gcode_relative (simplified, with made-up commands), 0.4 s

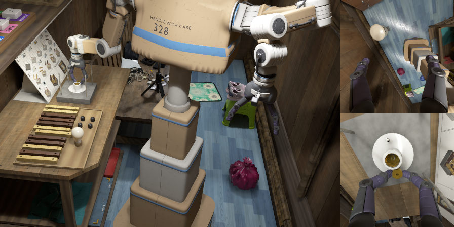R -87 -621 67, 1 -1 -100, 7 -100 1, 18, tips 0 -17 145, 0 17 146. L 400 393 467, 0 0 -100, 0 -100 0, 126, tips 0 75 146, 0 -74 147. Base. Camera 1339 476 1113, -77 -29 -57, -40 91 7

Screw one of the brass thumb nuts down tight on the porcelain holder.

T1 G91 G1 X-0.2 Y0.1 Z-0.8 A0.3 B0.2 C-2.1 S22.1
T1 M100 (thumb) 0.0 -14.6 4.5
T1 M100 (index) 0.0 21.7 7.6
